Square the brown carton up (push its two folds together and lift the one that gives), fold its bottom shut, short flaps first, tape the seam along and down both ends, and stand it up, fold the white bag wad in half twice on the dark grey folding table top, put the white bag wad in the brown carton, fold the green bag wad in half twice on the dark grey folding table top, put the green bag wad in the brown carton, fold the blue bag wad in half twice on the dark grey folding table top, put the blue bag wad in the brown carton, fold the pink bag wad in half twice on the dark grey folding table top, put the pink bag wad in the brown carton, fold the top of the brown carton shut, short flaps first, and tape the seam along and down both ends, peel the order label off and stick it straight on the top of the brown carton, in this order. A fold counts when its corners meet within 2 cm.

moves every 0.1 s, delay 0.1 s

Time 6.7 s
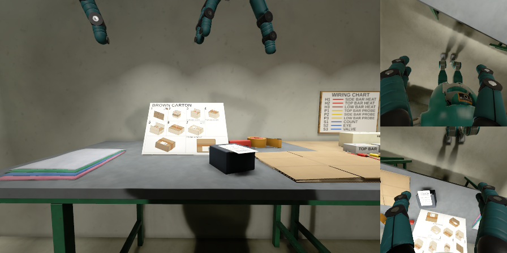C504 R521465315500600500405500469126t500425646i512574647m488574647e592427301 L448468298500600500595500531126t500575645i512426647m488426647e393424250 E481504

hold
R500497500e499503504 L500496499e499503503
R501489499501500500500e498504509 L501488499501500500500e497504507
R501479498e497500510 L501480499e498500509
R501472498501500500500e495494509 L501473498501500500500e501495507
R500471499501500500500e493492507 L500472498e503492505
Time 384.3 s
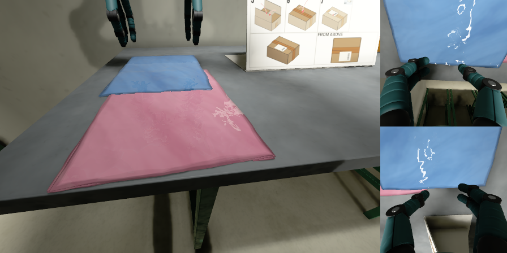C541 R502515365500600501489499599055t500463645i512536647m488535647e557466313 L458513360500600500511500401056t500537645i512464647m488464647e418466298 E493540

hold
hold
R498515500 L498515500
R496529500e498511499 L497529500
R496534500 L496534500
R497528501 L497529500
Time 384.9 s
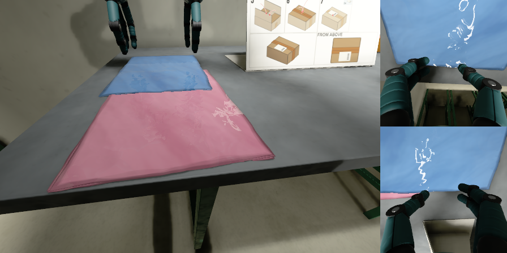C541 R502521365500600501489499599055t500463645i512536647m488535647e557468313 L457520360500600500511500401056t500537645i512464647m488464647e417469297 E493540

R498521500 L498522499
R500514500 L499514500
R500507500 L500507500
hold
hold
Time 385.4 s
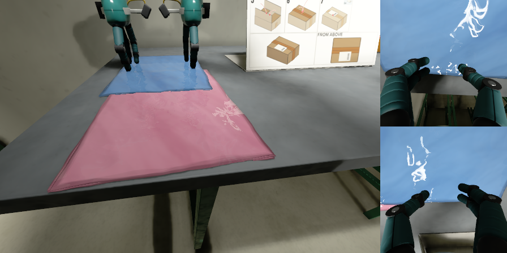C541 R501530365500600501488499599055t500463645i512536647m488535647e556473313 L456529360500600501512501401055t500537645i512465646m488465646e417474297 E493540

hold
Rm500501500
R500503501 L500503501
R500503506 L499503505i500499501
R499503511 L498503510i500498501m500499501
R498503514t500500501 L498503513m500498501
R498503514 L498504513
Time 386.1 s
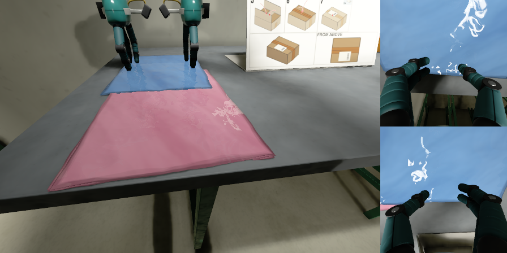C541 R501530367500600501488499599056t500463645i512536647m488536647e553472313 L456529362500600501512501401055t500537645i512465646m488465646e419474297 E493540

R498503514 L498504513i500497501
R499502513i500501499 L498503512
R499497509t500501500 L498497508
R500490504 L499491503m500497500
R500483498 L501484498m500499500
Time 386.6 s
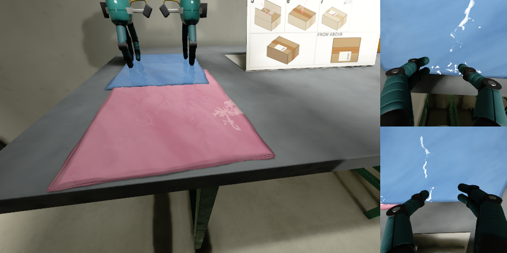C541 R500530373500600500488500599056t500462646i512536646m488536647e544470312 L455528368500600501512501401056t500537645i512464647m488464647e426471299 E493540

R501481494i500500501 L501481494i500501499m500500499
R501481490 L501480490e487490498
R502481487 L501480488m500501500
R502480486 L502480487
R502482487 L502482487
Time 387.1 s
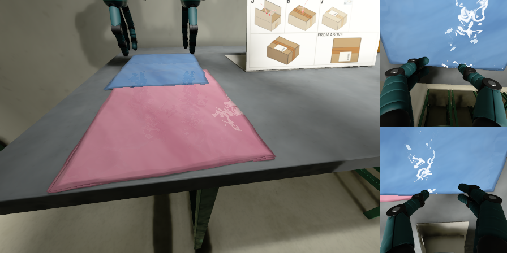C541 R500520369500600502488498599056t500463646i512536647m488536647e551467313 L456519364500600501511501401056t500537645i512464646m488463646e421467298 E493540

R501488492 L501488492500500500500
hold
hold
hold
hold
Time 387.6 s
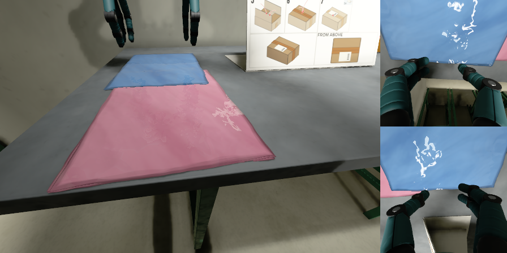C541 R501515366500600501489499599056t500463646i512536647m488536647e555465313 L456514361500600501511501401056t500537645i512464646m488464647e417466298 E493540

hold
L501500500
hold
L501500500
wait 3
R499515499 L500515501
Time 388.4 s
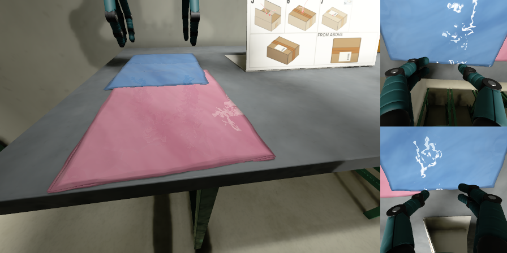C541 R501515366500600501488499599056t500463646i512536647m488536647e555465313 L457514361500600501511501401056t500537645i512464646m488464647e418466298 E493540

R498529499 L500529501
R498533499e501514499 L500534500
R499528499 L500528500
R500521499 L500522500
R500514499 L501514500
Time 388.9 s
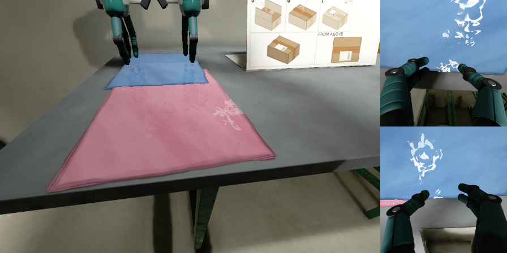C541 R500527365500600501489499599056t500463646i512536647m488536647e555471313 L457526361500600500511500401056t500537645i512464646m488464647e418472297 E493540

R500508500 L500508500
L500505499
hold
hold
hold
R500504501500501500500t500499500 Li500500501
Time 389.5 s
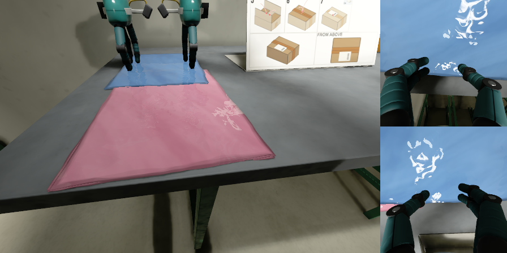C541 R500530365500600501488499599056t500463646i512536647m488536647e554473313 L457529361500600501511501401056t500537645i512464646m488464647e418474297 E493540

R500504501499501500500t500504500i500496500m500496500 L500504500t500496500i500504500m500504500
Rt500505500i500495500m500495500 Lt500495500i500505500m500505500
Ri500495500
Rt500505500i500495500m500495500 Lt500495500i500505500m500505500
Rt500505500i500495500m500495500 Lt500496500i500505500m500505500
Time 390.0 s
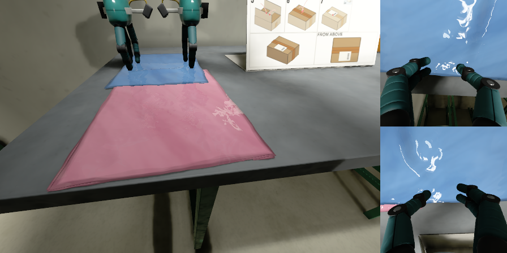C541 R500530365499600500489500599049t500467646i512533647m488532646e554472313 L457529361500600501511501401049t500533645i512467646m488467646e418474297 E493540

Rt500505500i500495500m500495500 L499505500t500495500m500505500
Rt500505500i500495500m500495500 Li500504500m500505500
Rt500505500i500495500m500495500 Lt500496500i500504500m500505500
Rt500505500i500495500m500495500 Lt500496500i500504500m500505500
Rt500505500i500495500m500495500 Lt500496500i500504500m500504500
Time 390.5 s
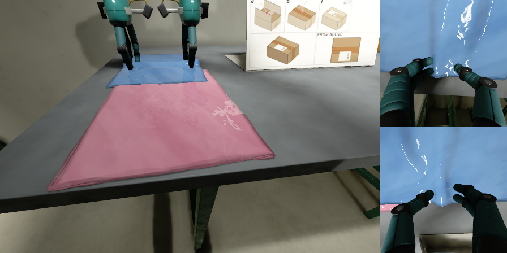C541 R500530365499600500489500599036t500473645i512526647m488526646e554473313 L457529361500600501511501401038t500529645i512473646m488474646e418474297 E493540

Rt500505500i500495500m500496500 Lt500496500i500504500m500504500
Rt500505500i500495500m500496500 Lt500496500i500504500m500504500
Rt500505500i500495500m500496500 Lt500496500i500504500m500504500
Rt500504500i500496500m500496500 Lt500496501i500504501m500504501
Rt500504500i500496500m500496500 Lt500496501m500504501
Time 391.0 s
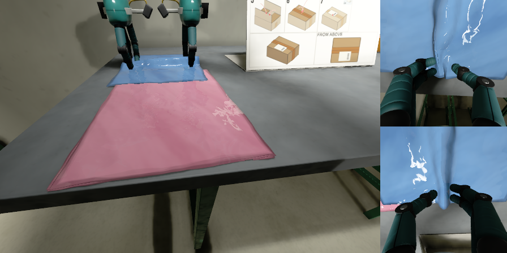C541 R500530365499600500489500599023t500479645i512520646m488520646e554473313 L457529361500600501511501401028t500524645i512478646m488479646e418474297 E493540

Rt500504500i500496500m500496500 Lt500496500i500504500m500504500
R501505500t500504500i500496500m500496500 L499505500t500495500i500505500m500505500
Rt500504501i500496501m500496501 Lt500495500i500505500m500505500
R501504501t500503501i500496501m500497501 Lt500496500i500504500m500505500
Rt500503501i500496501m500496501 Lt500496500i500504500m500505500
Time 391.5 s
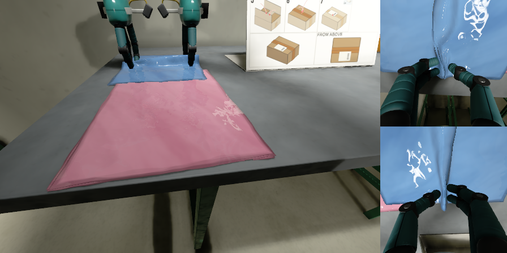C541 R500530365499600500489500599010t500486645i512514646m488513646e554473313 L457529361500600501511501401015t500517645i512484646m488486646e418474297 E493540

Rt500504500i500495500m500495500 Lt500496500i500504500m500505500
Rt500505500i500495500m500495500 Lt500496500i500504500m500504500
Rt500505500i500495500m500495500 Lt500496500i500504500m500504500
Rt500504500i500495500m500495500 Lt500496500i500504500m500504500
Rt500499500i500495500m500495500 Li500504500m500504500
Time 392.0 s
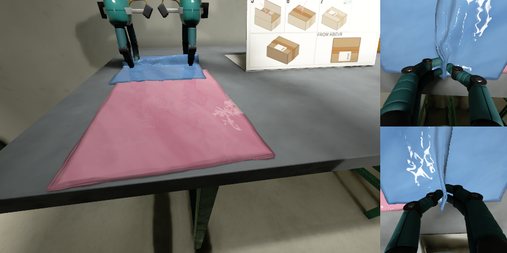C541 R500530365499600500489500599000t500491646i512507647m488508647e554473313 L457529361500600501511501401004t500512645i512489646m488492646e418474297 E493540

Rt500499500i500494500m500494500 L498506500t500501500i500504500m500505500
Rt500502499i500498499m500498499 Li500505500m500505500
Rt500513495i500492496m500492496 L498505500i500505500m500506500
R500504500t500522489i500485492m500485492 Li500505500m500505500
R501504500t500528484i500480489m500479489 Li500506500
Rm500480489 Lt500499500i500506500m500501500
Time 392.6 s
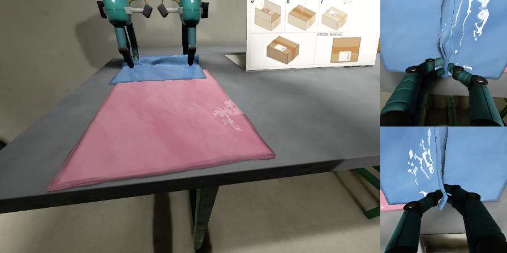C541 R500530365499600500489500599000t500491645i512505647m488505647e554472313 L457528362500600501511501401003t500515646i512493647m488497647e418474297 E493540

R501504500 Lt500494498i500505498m500505498
Rt500525485 Lt500483493i500512494m500513494
R501504501 Lt500474487i500518490m500520489
R501505501 Lt500473486i500520489m500521488
hold
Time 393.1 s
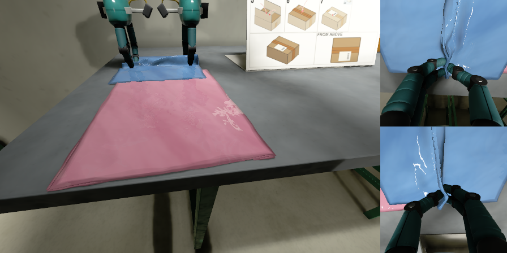C541 R500530365499600500489500599000t500493645i512504646m488505646e554473313 L457529361500600501511501401000t500514645i512497647m488499647e418474297 E493540

Lt500474486
hold
hold
hold
hold
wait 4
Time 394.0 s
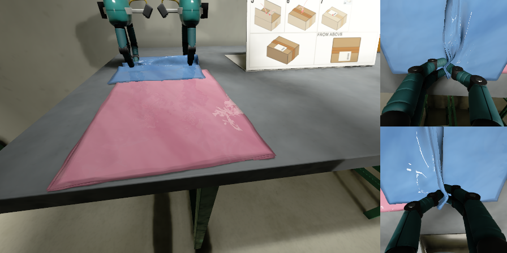C541 R500530365499600500489500599000t500493645i512504646m488505646e554473313 L457529361500600501511501401000t500513645i512498646m488499646e418474297 E493540

hold
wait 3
R501497500 L499498500
R501490499500501499500 L499491499499501500500
R501482499 L499483499499502500500
R502478498500501500500 L499479497
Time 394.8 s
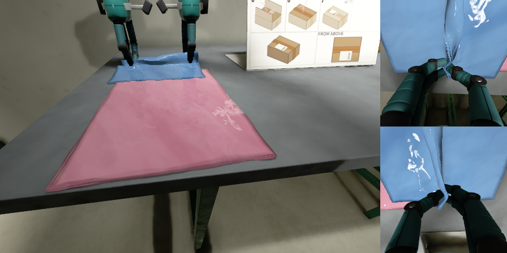C541 R500527364500600500490500599000t500493645i512504646m488505646e554472313 L457526361500600500510500401000t500512645i512498646m488499646e418473297 E493540

R502474497 L500475496
R502470496 L499471496
R502468496 L499469496
R501468495 L499467496
R502468495 L500467495
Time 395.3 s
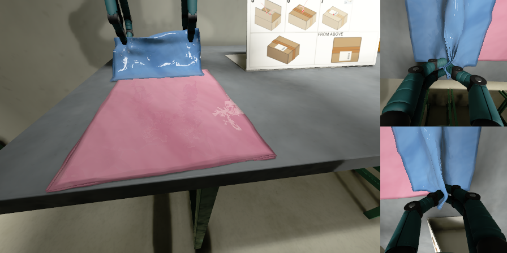C541 R500512363500600500491500600000t500493645i512504646m488505646e556465313 L457511359500600500509500400000t500512645i512498646m488499646e417467297 E493540

R502470496 L500469496
R501480498 L499481497
R501493499
hold
hold
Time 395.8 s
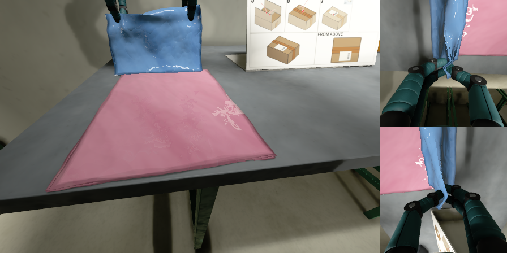C541 R500502361500600500491500600000t500493645i512504646m488505646e557460314 L457501357500600500509500400000t500512645i512498646m488499646e417461298 E493540

hold
R502493490e509495500 L501493489e489489496
R504487479e518489500 L502487478e480480492
R505484474500499500500e522484499 L503484473500499500500e479480491
R505485473e520481498 L503485473e482486491
R505487473e518485498 L503486473500499500500e483486491
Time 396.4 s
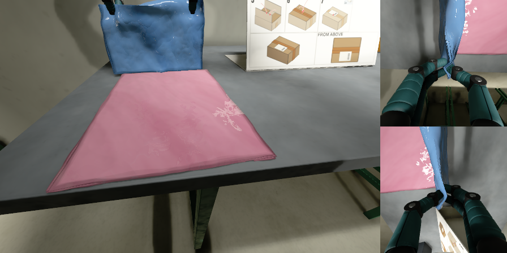C541 R501498354500600501490499600000t500493645i512504646m488505646e563456313 L458497350500600500510500400000t500512645i512498646m488499646e410455295 E493540

R505488472500499500500e518485497 L504487472e484485491
R508492466e522487496 L507492466e485491491
R511494460499500500500e524491495 L509495460
R512498457e523497495 L511498457
R512500457e521499495 L512500456
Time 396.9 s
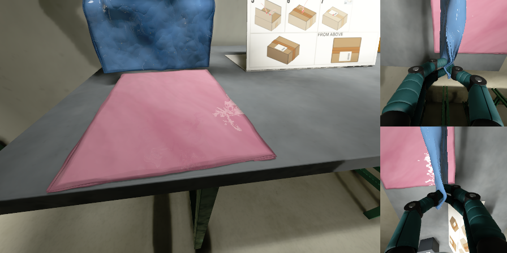C541 R504492337500600501489499599000t500493645i512504646m488505646e574449311 L461491333500600501511501401000t500512645i512498646m488499646e402450291 E493540

R513499456e521497494 L512499456
R513500456 L512500456
R513500456 L512499456499500499500
R512501459 L511500459
R507501474 L507500474
